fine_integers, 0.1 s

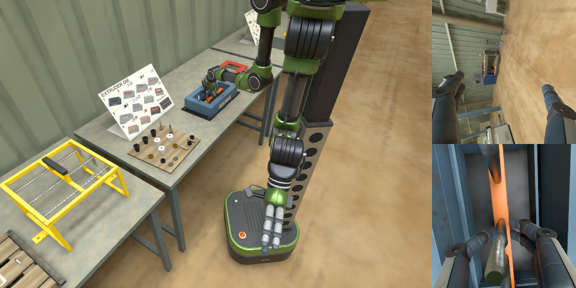R 299 -550 888, -14 -14 -98, -79 62 3, 18, tips 0 -20 145, 12 15 147, -12 15 146. L 261 662 1247, 36 87 -34, -13 -31 -94, 126, tips 0 75 145, 12 -74 147, -12 -74 147. Base. Camera 417 932 1846, -8 -73 -68, -100 10 1
29903,-54955,88757,12939,-26494,945,1796,0,-2010,14454,1151,1499,14663,-1151,1493,14623,26072,66196,124694,-18898,3714,-2619,12610,0,7519,14543,1152,-7406,14654,-1152,-7406,14654,0,0,0

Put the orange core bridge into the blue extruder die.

29903,-54888,88477,12917,-26446,1006,293,0,216,13536,1151,-548,13756,-1151,-587,13627,26069,66228,124672,-18906,3714,-2619,12610,0,7519,14543,1151,-7410,14652,-1152,-7410,14652,-15,-1,2
